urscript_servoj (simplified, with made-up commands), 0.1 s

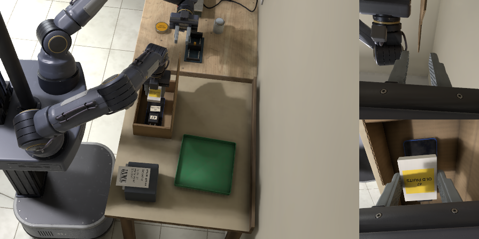R joints -18 61 32 83 -49 66 -16, 443 92 98, -1 -1 -100, 100 -9 -1, 51. L joints 26 52 2 63 56 106 56, 538 228 257, -9 -100 0, 100 -9 0, 30. Torso joints 538. Base. Camera 484 -950 1530, 3 54 -84, 100 1 5
right: servoj([-0.3113, 1.0698, 0.5564, 1.4551, -0.8510, 1.1512, -0.2708])
right: rq_move(137)
left: servoj([0.4584, 0.9079, 0.0296, 1.1037, 0.9846, 1.8560, 0.9852])
left: rq_move(185)
set_torso([0.538])
set_base([0.000, 0.000, 0.0000])

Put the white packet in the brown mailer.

right: servoj([-0.3185, 1.1589, 0.5084, 1.4368, -0.8940, 1.0689, -0.2540])
right: rq_move(142)
set_base([0.000, 0.000, 0.0001])
